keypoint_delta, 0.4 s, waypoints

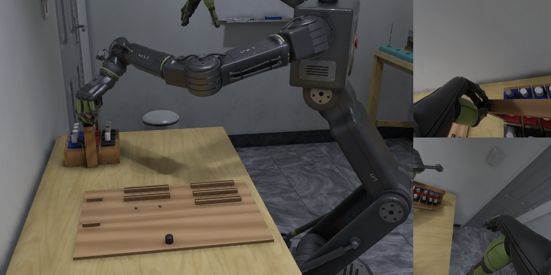R -21 225 1587, 0 100 0, -93 0 36, 96, tips 15 -12 123, 21 106 124, 4 106 125, -13 107 122, -28 104 102. L -338 459 1284, -5 100 -2, 76 5 65, 0, tips 14 -41 123, 24 -64 126, 6 -47 120, -10 -42 56, -21 -41 51. Base. Camera 611, 0 37 93, 100 0 0

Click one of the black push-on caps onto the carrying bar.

R497501500500500499500500499t500500500 L497502500503500500503500500t504476489i497516495m500503498r500498499l500499500 B500500500
